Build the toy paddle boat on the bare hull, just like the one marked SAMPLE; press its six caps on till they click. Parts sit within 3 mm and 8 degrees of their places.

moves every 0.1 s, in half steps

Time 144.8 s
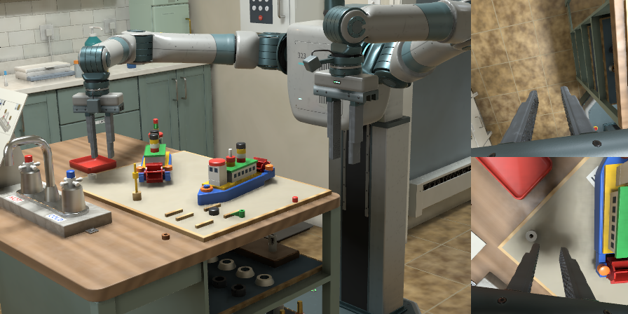C516 R404638732501600500599499484035e423571815 L554606603500600500435500576040e628543645

R430560529
R457534519
hold
hold
hold
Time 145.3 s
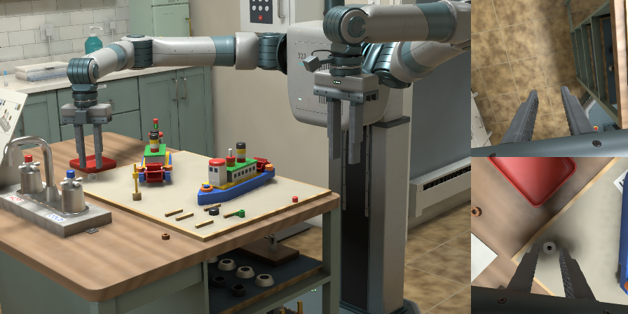C516 R397644735500600500599500484035e422575817 L554606603500600500435500576040e628543645

hold
hold
R500500500
hold
hold
R502498500
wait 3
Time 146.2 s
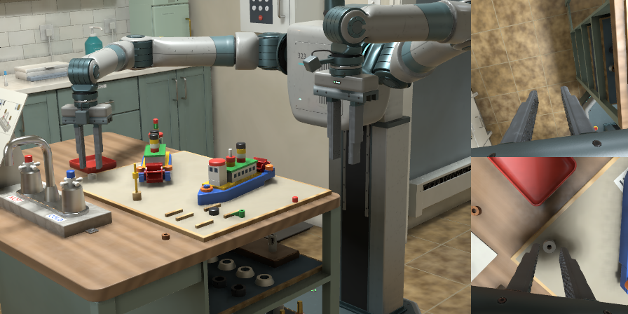C516 R397644734500600500599500484035e422575816 L554606603500600500435500576040e628543645

R502514502
R502530502
R502542502
R502538502
R502526502
